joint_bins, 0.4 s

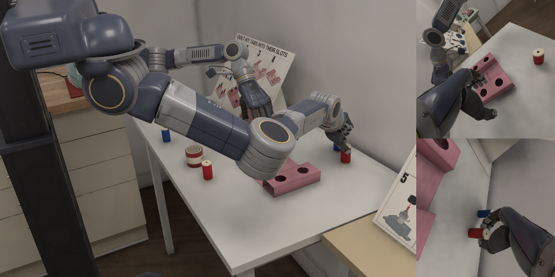R joints 30 63 -83 59 67 -35 -50, 691 -139 813, 48 -22 -85, 40 91 0, 22, tips 15 27 124, 25 64 125, 6 65 125, -10 40 59, -21 40 54. L joints 32 63 -78 80 88 -71 -49, 486 38 862, 0 0 -100, -1 100 0, 69, tips 15 -5 124, 22 -89 125, 4 -89 125, -13 -89 122, -27 -91 109. Torso joints 550. Base. Camera -2 -917 1391, 30 84 -46, 92 -38 -10

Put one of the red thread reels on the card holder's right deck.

136 145 137 152 125 103 145 19 128 128 128 128 128 128 128 128 128 128 128 128 128 129 127 128 128 128 128 128 128 128 184 128 128 128 128 128 128 128 128 128 128 128 128 128 128 128 128 128 128 128
